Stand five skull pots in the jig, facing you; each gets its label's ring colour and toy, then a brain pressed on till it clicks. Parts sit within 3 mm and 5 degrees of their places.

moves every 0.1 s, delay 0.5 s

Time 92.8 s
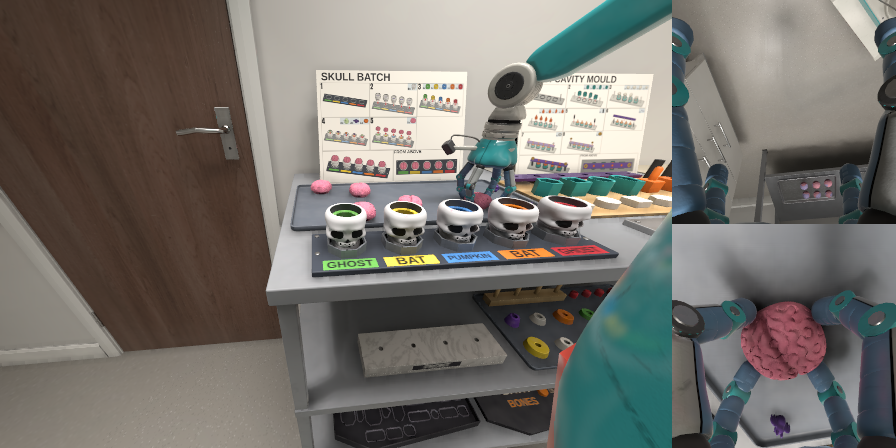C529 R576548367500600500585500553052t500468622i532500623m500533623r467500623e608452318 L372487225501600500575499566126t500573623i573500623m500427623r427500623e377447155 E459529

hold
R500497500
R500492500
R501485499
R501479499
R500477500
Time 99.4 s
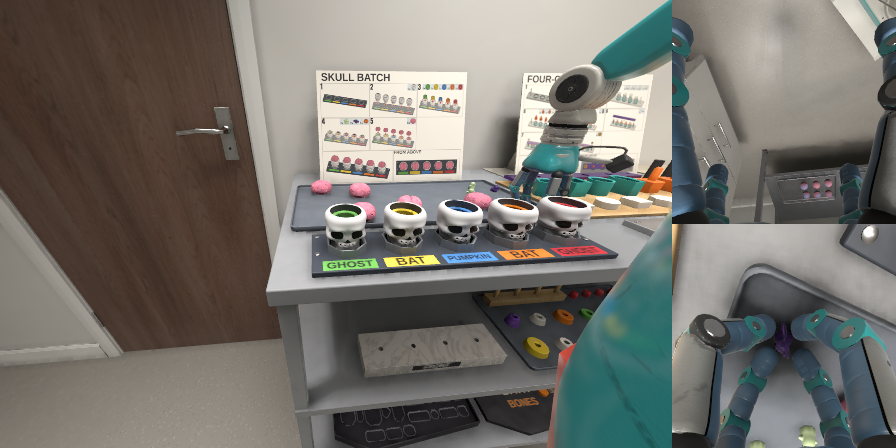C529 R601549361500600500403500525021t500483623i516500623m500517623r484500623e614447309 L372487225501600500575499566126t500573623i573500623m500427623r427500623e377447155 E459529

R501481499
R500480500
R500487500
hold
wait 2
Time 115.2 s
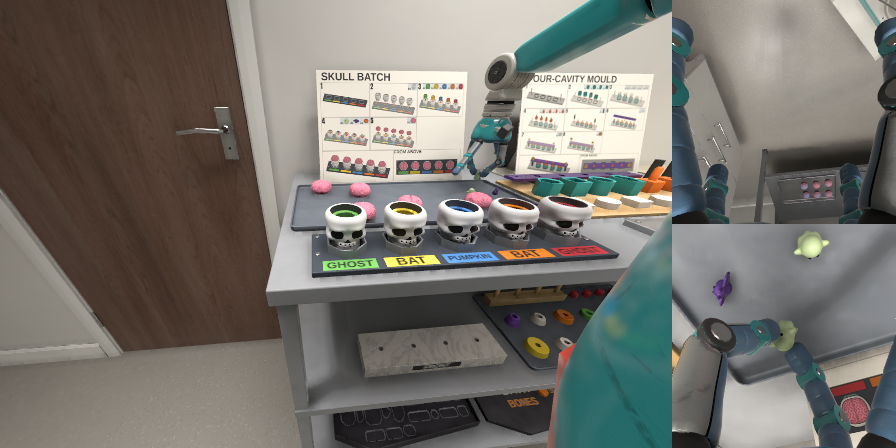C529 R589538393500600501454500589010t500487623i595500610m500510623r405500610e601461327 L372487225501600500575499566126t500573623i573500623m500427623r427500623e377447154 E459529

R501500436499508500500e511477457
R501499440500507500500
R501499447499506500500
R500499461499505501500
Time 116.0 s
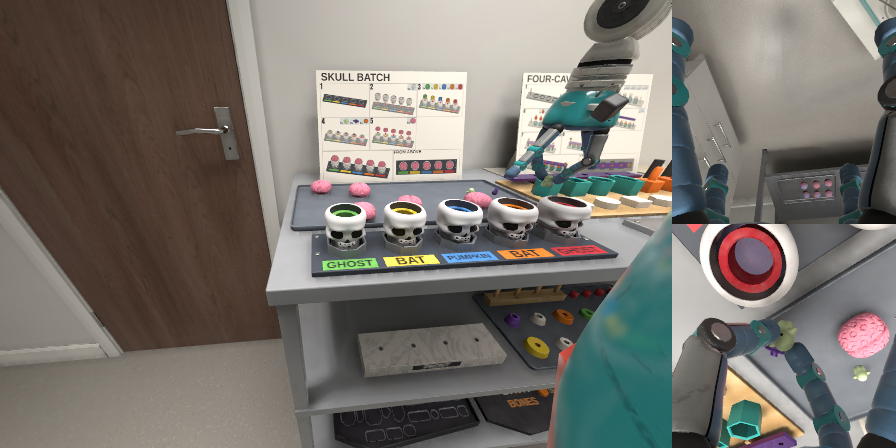C529 R590528343501600501474499596010t500487623i595500610m500510623r405500610e616434292 L372487225501600500575499566126t500573623i573500623m500427623r427500623e377447155 E459529

Rm500498499
hold
R501499500500501500500
R501503500500503500500
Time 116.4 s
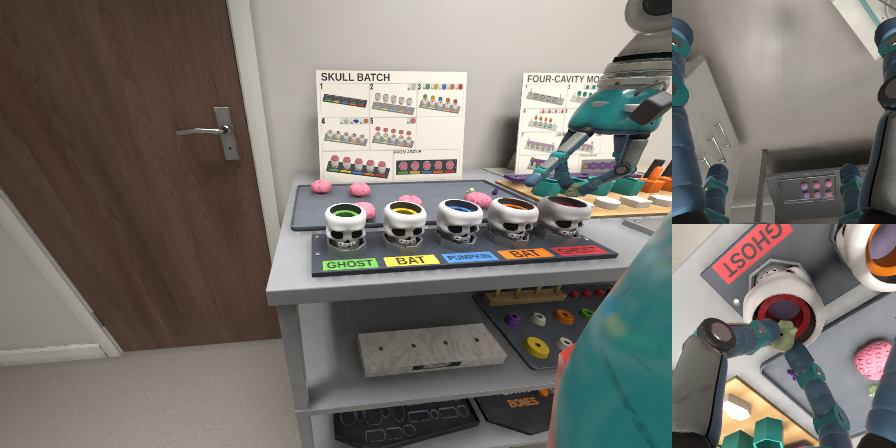C529 R589528334500600501477499597010t500487623i595500610m500510623r405500610e616430284 L372487225501600500575499566126t500573623i573500623m500427623r427500623e377447155 E459529

R501508501500505500500t500501500
R501511501500504500500
R500512500
R500509500
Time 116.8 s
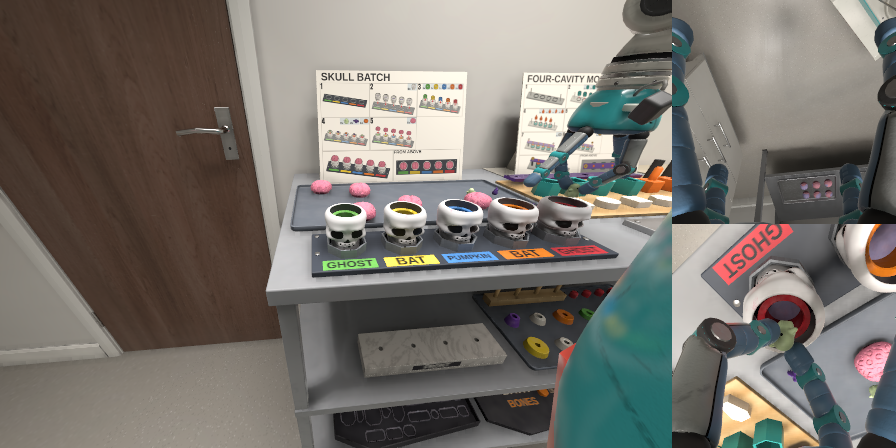C529 R589528334500600500478500597010t500487623i595500610m500510623r405500610e616430284 L372487225501600500575499566126t500573623i573500623m500427623r427500623e377447155 E459529

R500505500m500499500
Rt500501500
Rt500499500m500501500
Rt500498500m500502500
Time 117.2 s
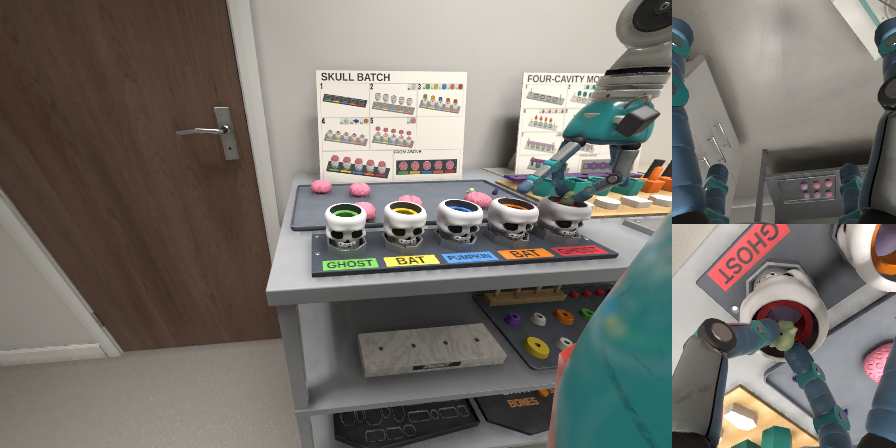C529 R590533334500600500483500598010t500487623i595500610m500510623r405500610e616431286 L372487225501600500575499566126t500573623i573500623m500427623r427500623e377447155 E459529

R500498499
R500492499m500502500
R500484500t500501500i501500499m500502500r499500499
R501480500t500501500
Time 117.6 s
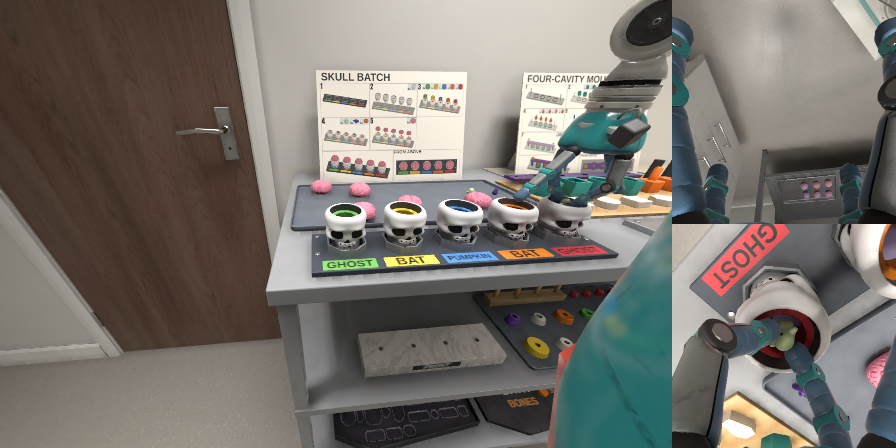C529 R590535334500600500483500598010t500487623i595500610m500510623r405500610e616431289 L372487225501600500575499566126t500573623i573500623m500427623r427500623e377447155 E459529

R501480500
R500487500
R500494500r498500498
Ri502500498
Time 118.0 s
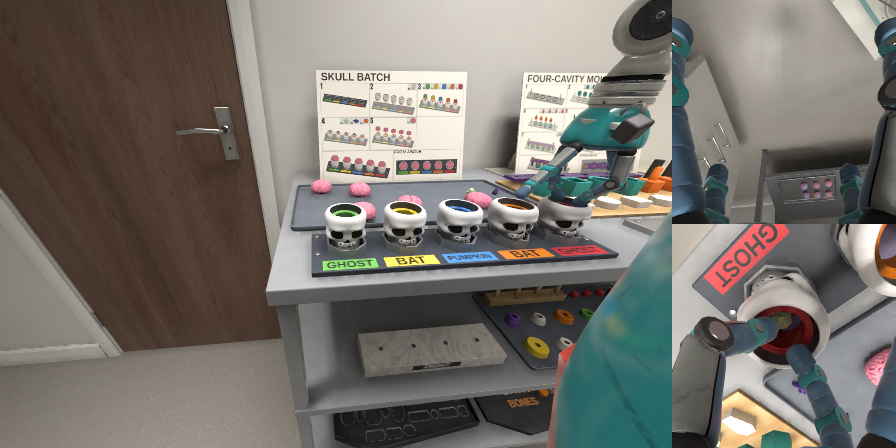C529 R590533334500600500483500598014t500485623i595500610m500512623r405500610e616431288 L372487225501600500575499566126t500573623i573500623m500427623r427500623e377447154 E459529

hold
R501499499500501500500t500496500m500505500
R501499500500505500500t500487500m500513500r497500497
R503499501500511500500t500485500m500516500
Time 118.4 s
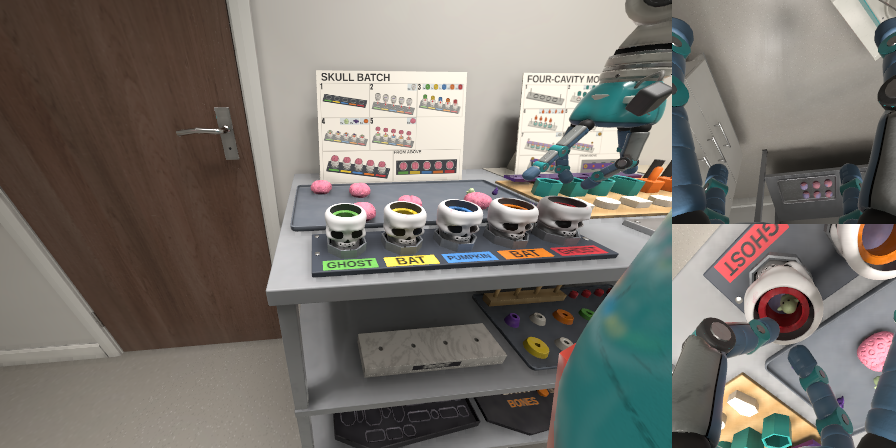C529 R590526334500600500483500598014t500486623i595500610m500513623r406500610e616429283 L372487225501600500575499566126t500573623i573500623m500427623r427500623e377447155 E459529

R505499503500521500500t500488500
R506499503500531500500
R507499504500538500500e499498502
R509500504500541500500
R508505504500540500500
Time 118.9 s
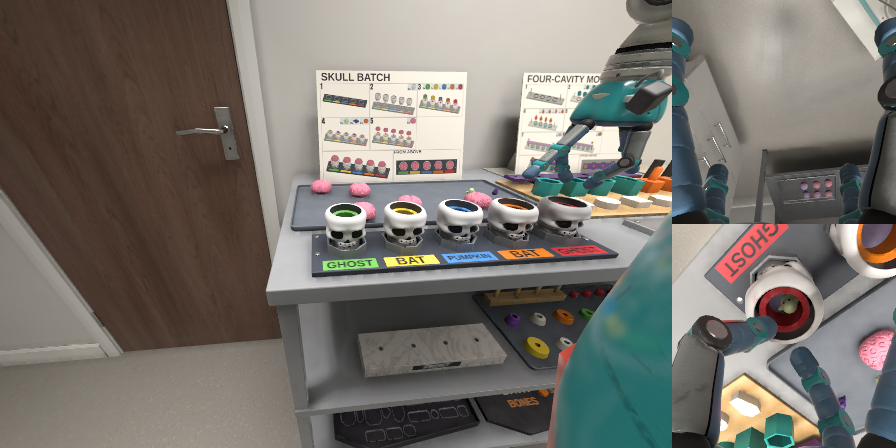C529 R590526334500600500486500599022t500482623i595500610m500517623r406500610e616429283 L372487225501600500575499566126t500573623i573500623m500427623r427500623e377447155 E459529

R507510504500536500500
R505512503500526500500
R504513501500516500500
R502512500
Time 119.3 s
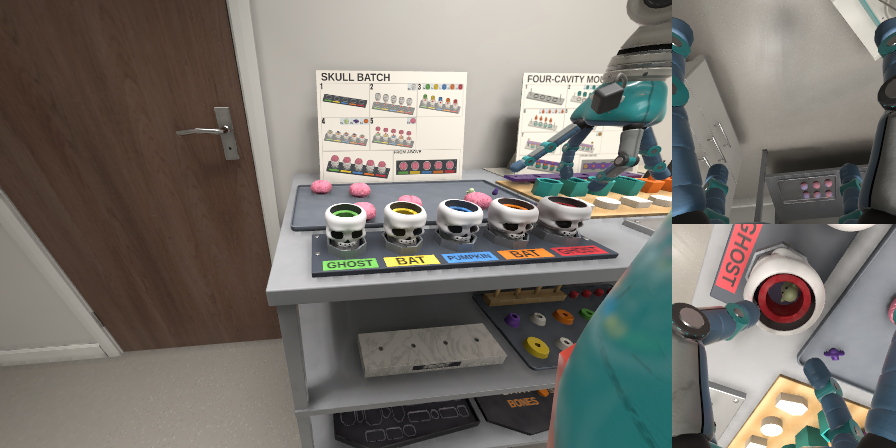C529 R592526336500600500529500596046t500470623i595500610m500529623r406500610e615428284 L372487225501600500575499566126t500573623i573500623m500427623r427500623e377447155 E459529

R501509500
R500508499500500500500
R500507499
R500505499
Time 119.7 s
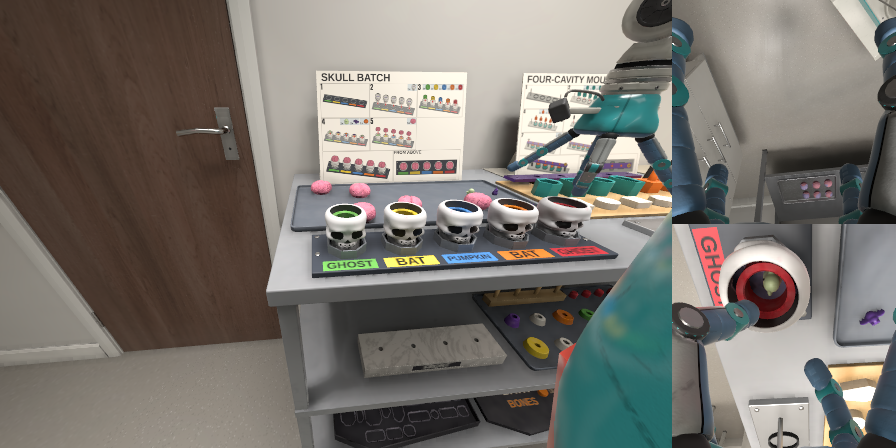C529 R595530337500600500572500569046t500470623i595500610m500530623r406500610e613428287 L372487225501600500575499566126t500573623i573500623m500427623r427500623e377447154 E459529

R500503500
R501503498
R501503496
R501502496
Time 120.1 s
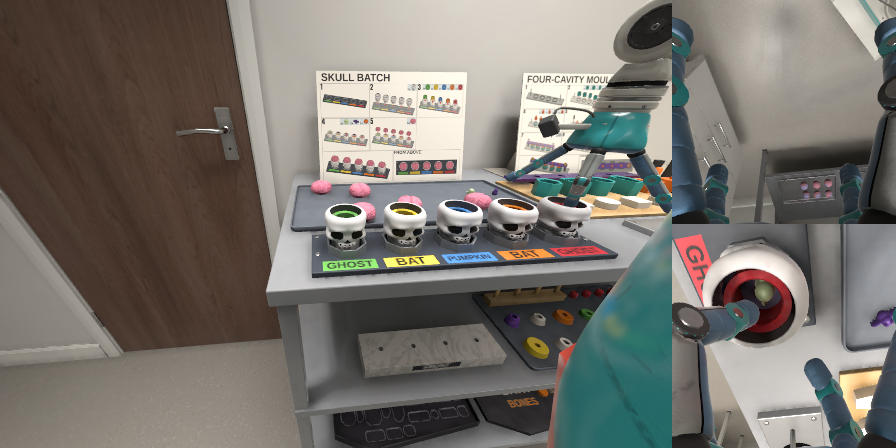C529 R596535337500600500577500564046t500470623i595500610m500530623r406500610e613429291 L372487225501600500575499566126t500573623i573500623m500427623r427500623e377447155 E459529

R501500497
R501499498
R501498498
hold
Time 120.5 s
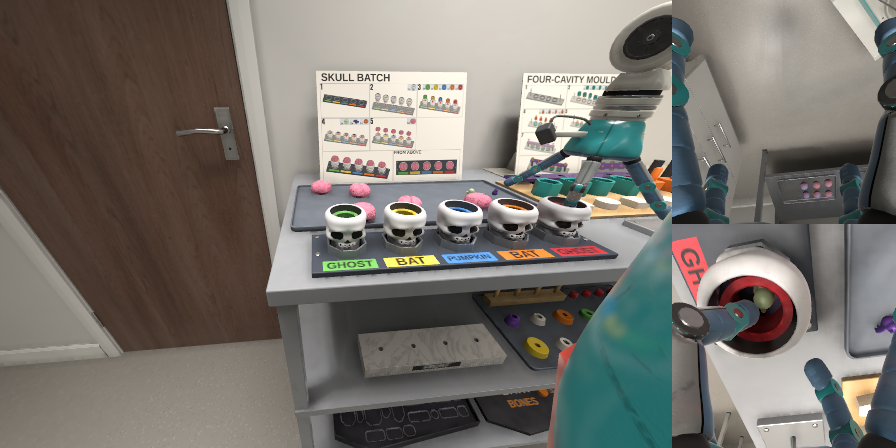C529 R596538337500600500576500564046t500470623i595500610m500530623r406500610e613430292 L372487225501600500575499566126t500573623i573500623m500427623r427500623e377447155 E459529

hold
R500498502
R499496504
R498495505
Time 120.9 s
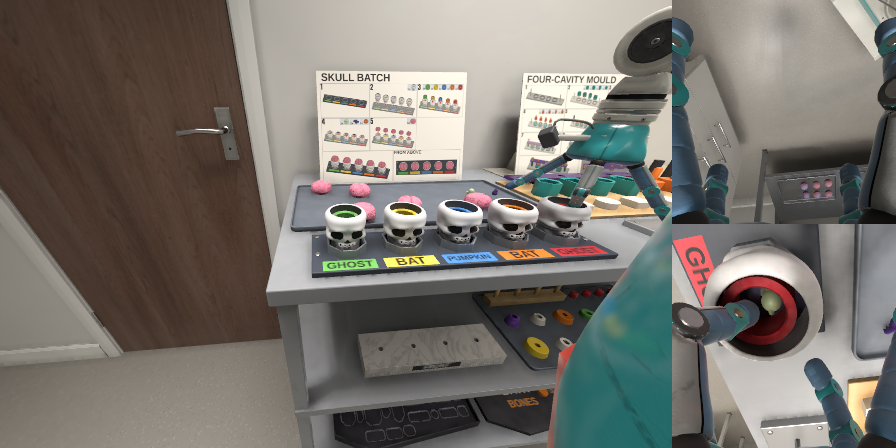C529 R596538336500600500576500564046t500470623i595500610m500530623r406500610e613430292 L372487225501600500575499566126t500573623i573500623m500427623r427500623e377447155 E459529

R497495505
R497496505
R498497505
R498498505
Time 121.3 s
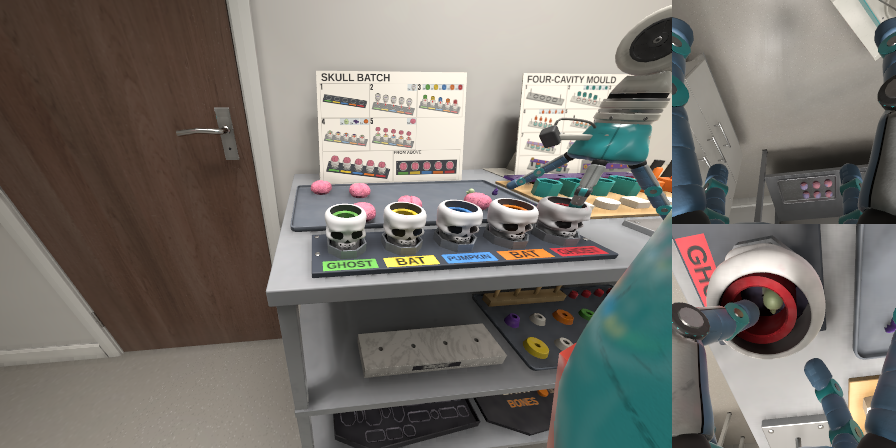C529 R596538336500600500576500564046t500470623i595500610m500530623r406500610e613430292 L372487225501600500575499566126t500573623i573500623m500427623r427500623e377447155 E459529

R498499505
R499500504
R499501503
R499500503
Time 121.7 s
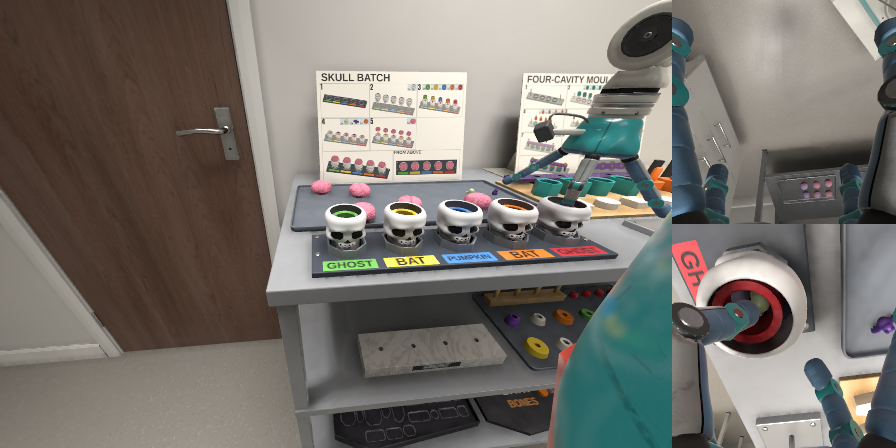C529 R595537338500600500576500565046t500470623i595500610m500530623r406500610e613430293 L372487225501600500575499566126t500573623i573500623m500427623r427500623e377447155 E459529

R499500502
hold
hold
R501500499
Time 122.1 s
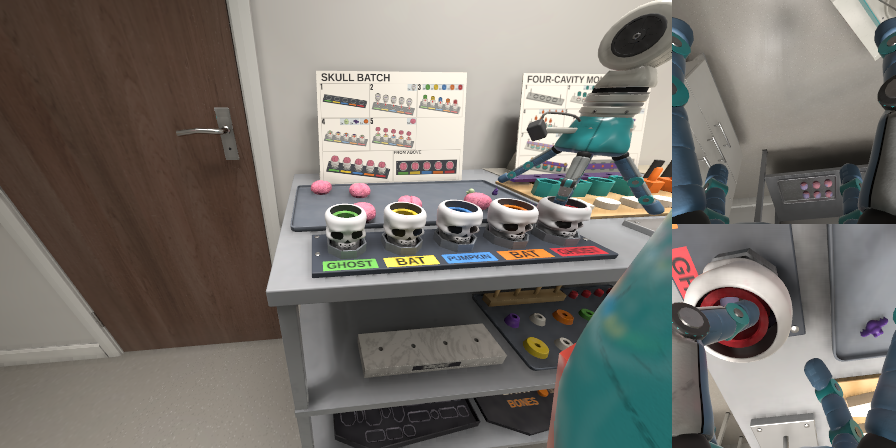C529 R594536340500600500576500564046t500470623i595500610m500530623r406500610e613431294 L372487225501600500575499566126t500573623i573500623m500427623r427500623e377447155 E459529

R501501499
hold
R500502500
R501502499
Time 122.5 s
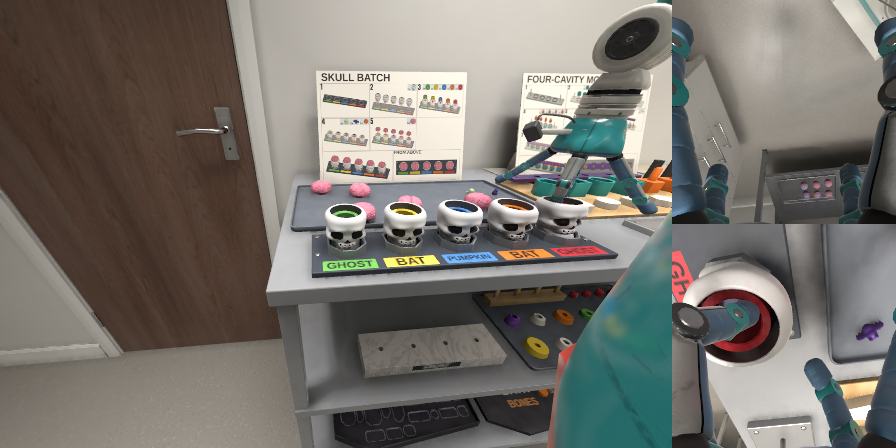C529 R594537341500600500576500565046t500470623i595500610m500530623r406500610e613432295 L372487225501600500575499566126t500573623i573500623m500427623r427500623e377447155 E459529

hold
R501499498
hold
hold
